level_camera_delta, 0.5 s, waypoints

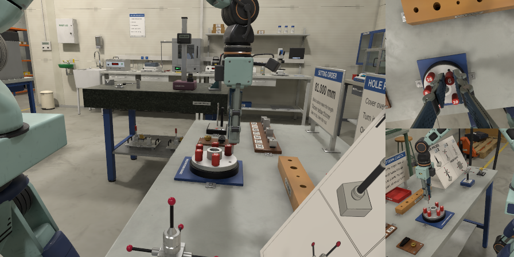R 105 185 637, 1 100 0, -5 0 -100, 18. Base. Camera 301, 0 26 96, 100 -2 0

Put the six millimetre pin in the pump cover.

R496518503500500501482 B500500500
